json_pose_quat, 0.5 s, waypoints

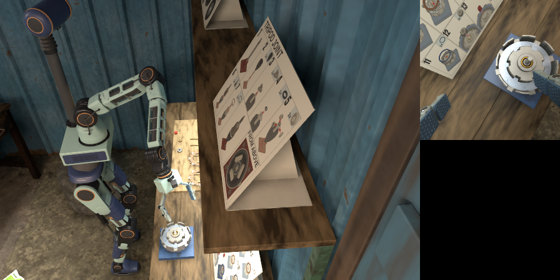R 421 -427 933, 29 -33 -90, -76 -65 0, 138. Base. Camera 434 -1378 2135, 9 75 -65, 99 -14 -2
{"arm": {"position": [0.421, -0.427, 0.933], "rotation": [0.093, 0.885, -0.409, 0.204], "gripper": 0.138}, "base": [0.000, 0.000, 0.000]}

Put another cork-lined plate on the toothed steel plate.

{"arm": {"position": [0.494, -0.257, 0.898], "rotation": [0.089, 0.885, -0.415, 0.193]}}
